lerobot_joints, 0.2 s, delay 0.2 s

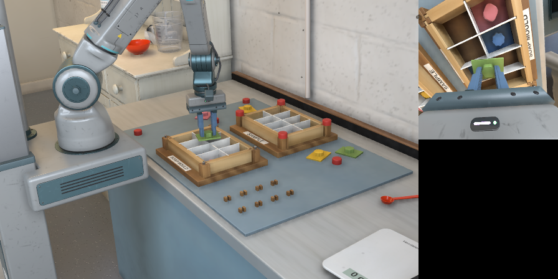R joints 24 37 34 129 -49 27 -22, 440 31 91, 0 0 -100, -95 31 0, 26. Torso joints 548. Base. Camera -344 -1343 742, 46 80 -39, 85 -52 -5
{"j1.pos": 24.4, "j2.pos": 37.2, "j3.pos": 34.0, "j4.pos": 129.5, "j5.pos": -49.4, "j6.pos": 26.7, "j7.pos": -22.2, "grip.pos": 24, "t1.pos": 547.8, "forward.pos": 0.0, "left.pos": 0.0, "turn_left.pos": 0.0}

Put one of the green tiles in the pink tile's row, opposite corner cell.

{"j1.pos": 16.3, "j2.pos": 35.7, "j3.pos": 34.7, "j4.pos": 135.6, "j5.pos": -55.5, "j6.pos": 23.6, "j7.pos": -22.1, "grip.pos": 15, "t1.pos": 547.8, "forward.pos": 0.0, "left.pos": 0.0, "turn_left.pos": 0.0}
